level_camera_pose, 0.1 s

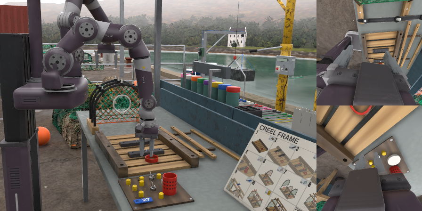R -38 488 1294, -1 100 0, 99 1 -12, 29. L -291 173 1837, 0 100 0, 99 0 10, 94. Base. Camera 591, 0 21 98, 100 -2 0
R490622573499600500599501488029 L427543709500600500599500510094 B500500500

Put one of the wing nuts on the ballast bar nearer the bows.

R494624558499600500600501507029
